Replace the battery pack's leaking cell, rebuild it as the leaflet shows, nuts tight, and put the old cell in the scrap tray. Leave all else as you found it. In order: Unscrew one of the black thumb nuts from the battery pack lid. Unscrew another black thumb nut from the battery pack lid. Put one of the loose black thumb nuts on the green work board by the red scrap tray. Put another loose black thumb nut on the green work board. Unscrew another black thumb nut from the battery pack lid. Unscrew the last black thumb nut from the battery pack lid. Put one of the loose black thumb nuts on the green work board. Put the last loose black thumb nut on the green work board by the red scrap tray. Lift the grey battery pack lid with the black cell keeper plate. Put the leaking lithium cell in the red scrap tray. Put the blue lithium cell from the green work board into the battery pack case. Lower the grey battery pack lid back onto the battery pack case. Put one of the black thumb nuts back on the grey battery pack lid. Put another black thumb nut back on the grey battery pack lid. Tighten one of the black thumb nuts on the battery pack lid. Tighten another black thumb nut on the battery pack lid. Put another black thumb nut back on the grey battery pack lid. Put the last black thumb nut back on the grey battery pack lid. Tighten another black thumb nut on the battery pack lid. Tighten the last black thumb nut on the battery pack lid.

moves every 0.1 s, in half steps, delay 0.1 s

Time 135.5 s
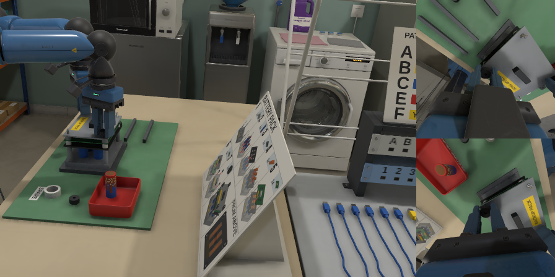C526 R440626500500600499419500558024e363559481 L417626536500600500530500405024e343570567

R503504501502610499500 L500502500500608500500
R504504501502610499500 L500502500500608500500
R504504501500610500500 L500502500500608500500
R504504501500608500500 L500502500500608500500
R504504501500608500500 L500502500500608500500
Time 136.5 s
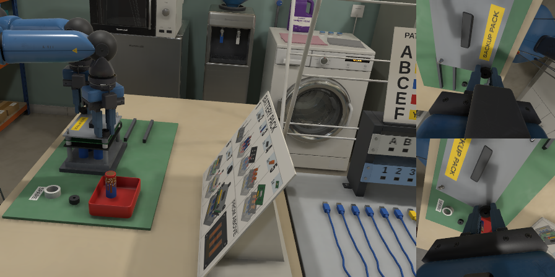C526 R440626501499600500584501554024e363559481 L417626536500600500400500508024e343570567

R504504499499610498500 L500502500500608500500
R503504497499608498500 L500502500500608500500
R503504497500610500500 L500502500500608500500
R501504497500610500500 L500502500500608500500
R501504497499610498500 L500502500500608500500
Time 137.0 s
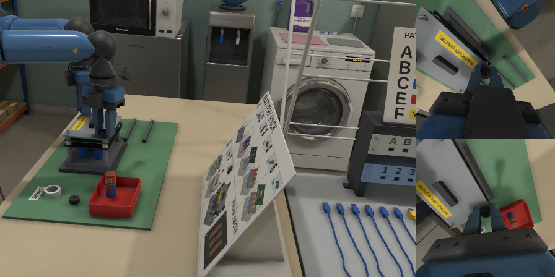C526 R440626501500600501589501455024e363559481 L417626536500600500455500590024e343570567

R501504497500602500510 L500502500500600500510
R501504497500564500507 L500502500500562500507
L500502500500522500500
hold
hold
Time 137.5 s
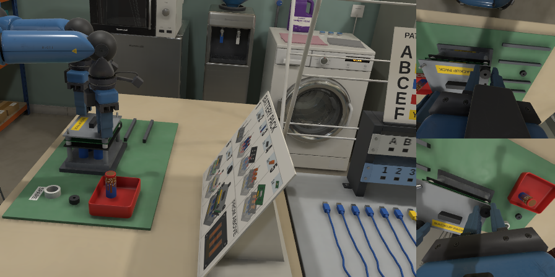C526 R440626501500600501550500413034e363559481 L417627536500600500513500599031e343570567

L502498499
R500498500500494500500 L500498500500492500500
R498498501500456500500 L500498500500454500500
R498498501500414500500 L500498500500414500500
R498500501500396500500 L500498500500396500500
